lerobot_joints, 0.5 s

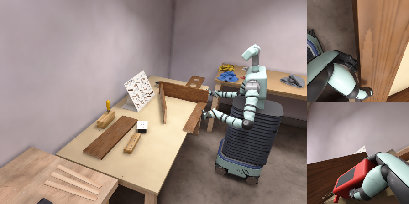R joints 17 12 15 71 147 -83 -16, 493 -201 748, 6 100 3, 90 -7 42, 36, tips 3 16 103, 18 64 106, 5 66 106. L joints 1 47 -10 114 86 -51 156, 451 227 731, 64 -77 -2, 4 0 100, 48, tips 13 -9 104, 18 -69 105, 4 -70 105. Torso joints 168. Base. Camera 228 2052 1787, 33 -82 -47, -92 -39 4
{"right_j1.pos": 16.9, "right_j2.pos": 12.0, "right_j3.pos": 14.6, "right_j4.pos": 71.3, "right_j5.pos": 147.2, "right_j6.pos": -83.1, "right_j7.pos": -15.6, "right_grip.pos": 45, "right_thumb_x.pos": 3.0, "right_thumb_y.pos": 16.4, "right_thumb_z.pos": 103.3, "right_index_x.pos": 17.8, "right_index_y.pos": 64.4, "right_index_z.pos": 106.4, "right_middle_x.pos": 5.3, "right_middle_y.pos": 66.1, "right_middle_z.pos": 106.0, "left_j1.pos": 1.2, "left_j2.pos": 46.9, "left_j3.pos": -10.4, "left_j4.pos": 114.5, "left_j5.pos": 85.6, "left_j6.pos": -51.4, "left_j7.pos": 155.6, "left_grip.pos": 60, "left_thumb_x.pos": 13.1, "left_thumb_y.pos": -8.7, "left_thumb_z.pos": 104.2, "left_index_x.pos": 18.0, "left_index_y.pos": -69.3, "left_index_z.pos": 105.2, "left_middle_x.pos": 3.6, "left_middle_y.pos": -69.5, "left_middle_z.pos": 105.1, "t1.pos": 167.6, "forward.pos": 0.0, "left.pos": 0.0, "turn_left.pos": 0.0}

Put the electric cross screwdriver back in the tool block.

{"right_j1.pos": 10.9, "right_j2.pos": 14.2, "right_j3.pos": 14.1, "right_j4.pos": 87.8, "right_j5.pos": 144.0, "right_j6.pos": -75.8, "right_j7.pos": -7.6, "right_grip.pos": 26, "right_thumb_x.pos": 7.8, "right_thumb_y.pos": 40.4, "right_thumb_z.pos": 97.2, "right_index_x.pos": 17.5, "right_index_y.pos": 60.9, "right_index_z.pos": 106.1, "right_middle_x.pos": 4.9, "right_middle_y.pos": 52.1, "right_middle_z.pos": 102.0, "left_j1.pos": -7.3, "left_j2.pos": 50.1, "left_j3.pos": -5.5, "left_j4.pos": 125.6, "left_j5.pos": 84.5, "left_j6.pos": -52.1, "left_j7.pos": 160.7, "left_grip.pos": 60, "left_thumb_x.pos": 13.2, "left_thumb_y.pos": -8.0, "left_thumb_z.pos": 104.2, "left_index_x.pos": 17.9, "left_index_y.pos": -69.9, "left_index_z.pos": 105.1, "left_middle_x.pos": 4.3, "left_middle_y.pos": -69.7, "left_middle_z.pos": 104.9, "t1.pos": 168.3, "forward.pos": 0.0, "left.pos": 0.0, "turn_left.pos": 0.0}
